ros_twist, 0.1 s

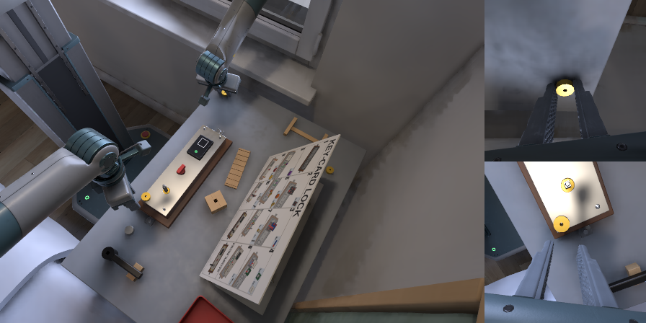R 353 -168 105, 0 0 -100, 84 -54 0, 34. L 317 330 18, -12 44 -89, -97 -26 1, 24. Base. Camera 704 -259 852, -20 41 -89, 85 52 5

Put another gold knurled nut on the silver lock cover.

right_twist: {linear: {x: 0.003, y: 0.058, z: -0.028}, angular: {x: -0.02, y: 0.03, z: 0.31}}
right_gripper: {position: 0.032}
left_twist: {linear: {x: 0.006, y: -0.030, z: 0.077}, angular: {x: -0.01, y: 0.00, z: -0.05}}
left_gripper: {position: 0.016}
cmd_vel: {linear: {x: 0.000, y: 0.000}, angular: {z: 0.00}}
